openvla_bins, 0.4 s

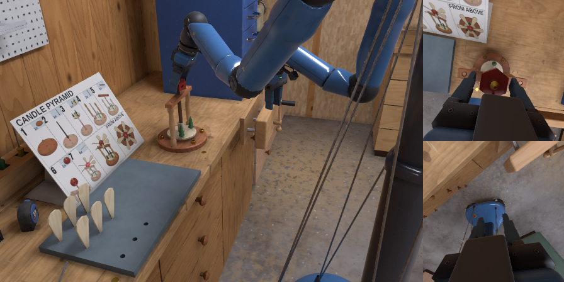R 228 -137 1396, 3 88 48, 68 -37 63, 40. L -118 -202 1331, -31 77 55, 33 -46 83, 75. Base. Camera 692, -3 -88 -48

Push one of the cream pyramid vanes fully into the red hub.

112 121 124 131 147 145 109 138 108 106 129 124 124 205 128 128 128
